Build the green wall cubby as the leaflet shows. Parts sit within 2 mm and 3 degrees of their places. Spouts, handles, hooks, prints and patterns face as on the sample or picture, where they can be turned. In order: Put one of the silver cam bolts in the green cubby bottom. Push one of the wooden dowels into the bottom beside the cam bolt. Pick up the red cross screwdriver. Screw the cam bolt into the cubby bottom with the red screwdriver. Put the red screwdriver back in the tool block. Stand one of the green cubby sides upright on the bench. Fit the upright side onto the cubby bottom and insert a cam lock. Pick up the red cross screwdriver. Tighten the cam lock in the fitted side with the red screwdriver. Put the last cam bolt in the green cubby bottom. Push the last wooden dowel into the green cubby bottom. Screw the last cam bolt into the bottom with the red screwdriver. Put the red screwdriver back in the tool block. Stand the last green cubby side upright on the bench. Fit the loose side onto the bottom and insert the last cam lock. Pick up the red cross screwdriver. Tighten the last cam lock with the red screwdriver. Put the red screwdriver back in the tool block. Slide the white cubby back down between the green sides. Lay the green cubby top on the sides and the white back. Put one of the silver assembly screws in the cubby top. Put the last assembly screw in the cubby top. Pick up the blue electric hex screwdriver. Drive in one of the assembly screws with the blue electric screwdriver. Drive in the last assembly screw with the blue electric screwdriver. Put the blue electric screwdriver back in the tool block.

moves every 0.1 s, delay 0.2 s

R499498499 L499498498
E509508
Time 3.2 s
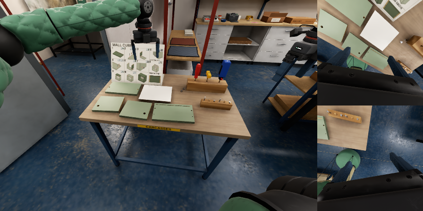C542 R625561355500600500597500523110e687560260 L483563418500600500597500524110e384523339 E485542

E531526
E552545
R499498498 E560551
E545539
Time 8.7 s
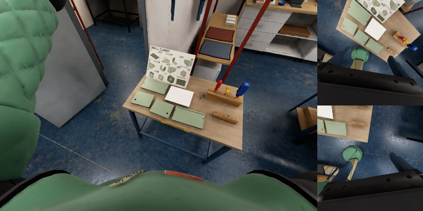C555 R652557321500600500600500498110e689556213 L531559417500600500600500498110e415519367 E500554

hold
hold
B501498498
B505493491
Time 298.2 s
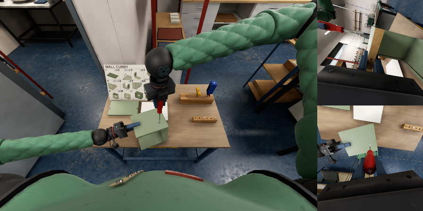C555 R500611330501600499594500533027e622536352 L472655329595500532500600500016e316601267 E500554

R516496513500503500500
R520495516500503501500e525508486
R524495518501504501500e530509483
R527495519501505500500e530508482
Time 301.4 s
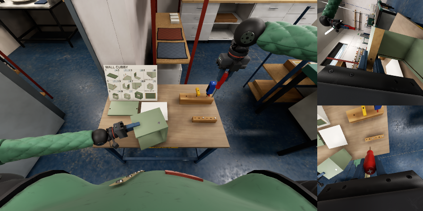C555 R578604361500600500600500498027e681546288 L472656329595500532500600500016e315601267 E500554

R549493499
R545493499
R536494499
R527495499
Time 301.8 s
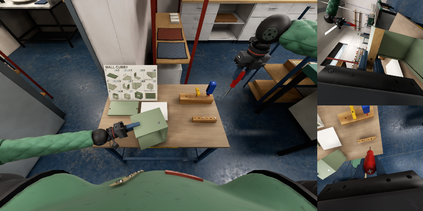C555 R597601361500600500600500498027e687547272 L472656329595500532500600500016e314601268 E500554

R517496499
R509497499
hold
R500498499
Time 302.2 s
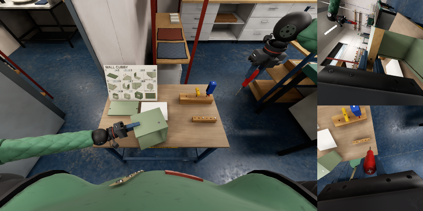C555 R610600361500600500600500498027e689548263 L471656329595500532500600500016e314601268 E500554

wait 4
R499498499
R497498499
hold
hold
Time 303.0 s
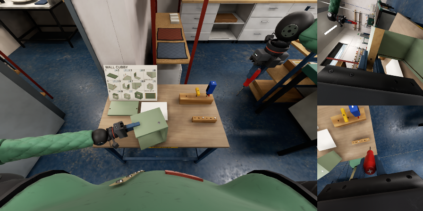C555 R611600361500600500600500498027e689548262 L472656329595500532500600500016e314601268 E500554

hold
L501496500500500501500
L502493502499501504500
L504488505498502508500
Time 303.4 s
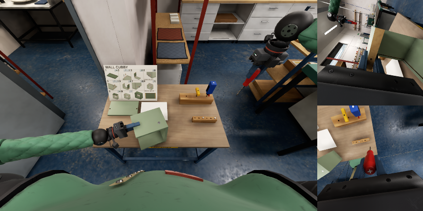C555 R610600361500600500600500498027e689548262 L472656329595500532500600500016e314601268 E500554

L505485509496502511500
L507485509496501513500
L508485509496501513500
L509487509496501514500
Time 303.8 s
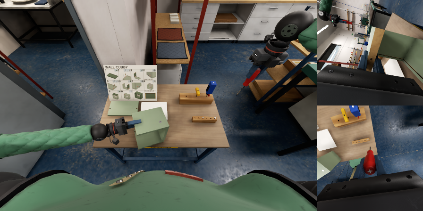C555 R610600361500600500600500498027e689548262 L474651332595516529485599495016e313595274 E500554

L510488511496502515500e506483537
L511491510496502515500e510489537
L513493509496502515500
L514496508496502516500
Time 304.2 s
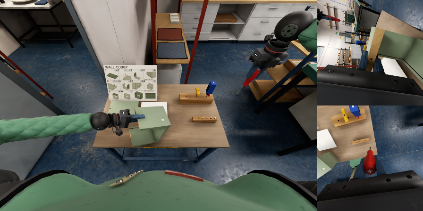C555 R610599361500600500600500498027e689548262 L478647336590537525465593489016e315589284 E500554

L515499508496502516500
L515501507497502514500
L516503506497503513500
L515506505497503514500
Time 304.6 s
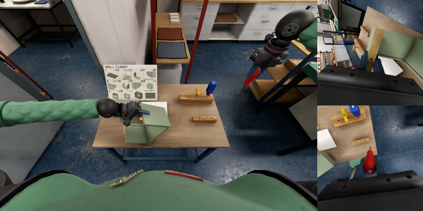C555 R610599361500600500600500498027e689548262 L485646340574565518437576484016e325587305 E500554

L514508505497502514500
L513511503497502515500
L512514502497503515500
L512517501497503516500
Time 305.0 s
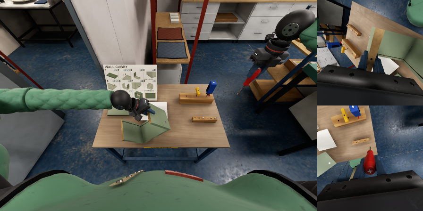C555 R610599361500600500600500498027e689548261 L491651342557582511420558483016e338587322 E500554

L511520501497502516500
L508521500497502516500
L506524499497503516500
L504526498497503516500
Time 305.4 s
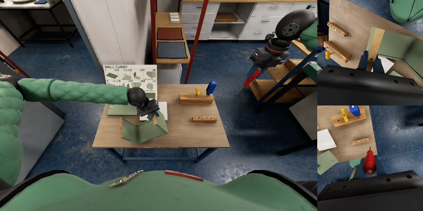C555 R610599361500600500600500498027e689548261 L495659343537593506409537483016e350588334 E500554

L503527497497502516500
L501523496498501513500
L500519496499501511500
L499512497499501507500
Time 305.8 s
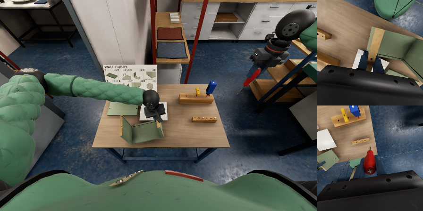C555 R610599360500600500600500498027e688547261 L497672342510600501401510486016e370591347 E500554

L499506498500501504500e513500507
Le506498504
hold
hold
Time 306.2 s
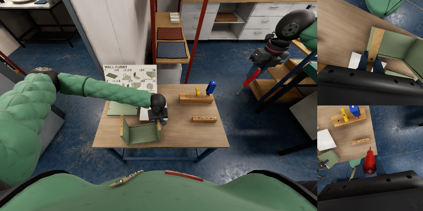C555 R609599360500600500600500498027e688547261 L497677342500600499401500487016e374592349 E500554

L499498499
hold
L499498499500500500500
R496500501500498500500
R492505505500494500500e495498516
R484514512500488500500
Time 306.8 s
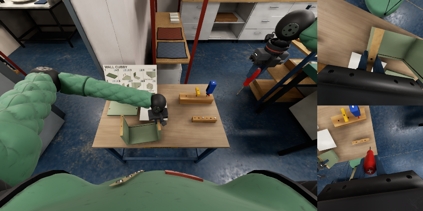C555 R610599360500600500600500499027e688548262 L497678342500600499401500487016e375592349 E500554

R475524521500481500500
R467532529500474499500 L499498499
R464536532500471499500
R462538533501469500500e477510555
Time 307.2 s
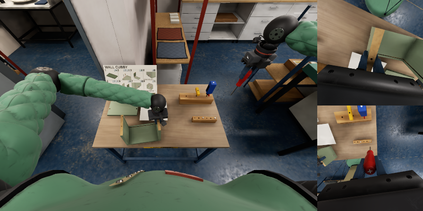C555 R603606367500600500599500516027e686548271 L497678342500600499401500487016e374592350 E500554

R462538533501469500500e474509555
R463537532500469500500
R462538532500469500500
R461538533501469501500
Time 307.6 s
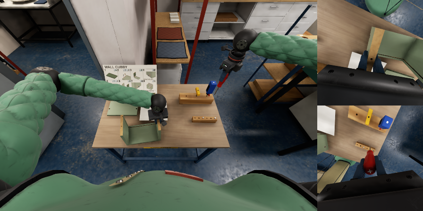C555 R586624383501600499578500562027e674552298 L497677342500600499401500487016e375591349 E500554

R462538533501469500500
R463538533501469500500e460518548
R465536532500471500500e460516544
R469531528500474500500
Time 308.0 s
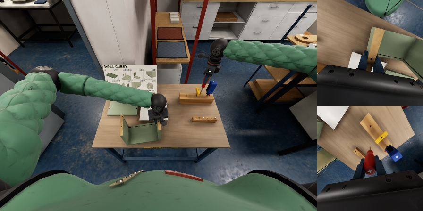C555 R572640396500600499546501589027e664558314 L497677341500600499401500487016e375591349 E500554

R474525521501479500500
R483514514501487500500
R492506507501493500500
R496502502
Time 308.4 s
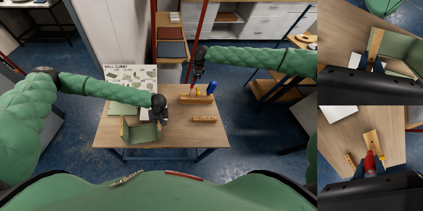C555 R559655409501600499507501600027e650565329 L498677341500600499401500487016e376591348 E500554

R499499499500499500500
R499498499
hold
hold
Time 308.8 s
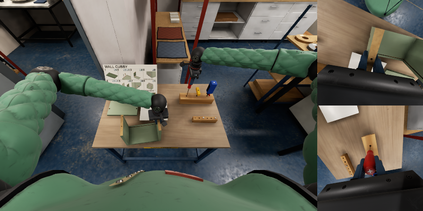C555 R558657411501600499502501600027e649565330 L498677341500600499401500487016e376591349 E500554

hold
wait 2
R499499499
R499501499
R499505499
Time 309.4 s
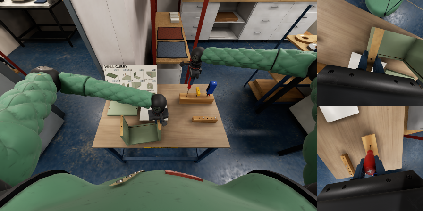C555 R557657411501600499502501600027e648566330 L498677341500600499401500487016e376591349 E500554

R499507499501500501500
R499510499
R499513499
R499521499e488512508
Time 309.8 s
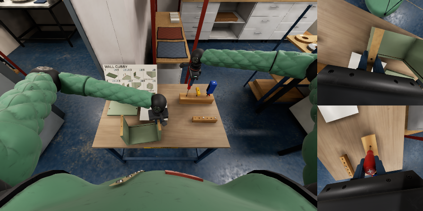C555 R558661411500600500502500600027e648568330 L498677341500600499401500487016e376591349 E500554

R499527499e487514508
R498527499
R499522499
R499512498
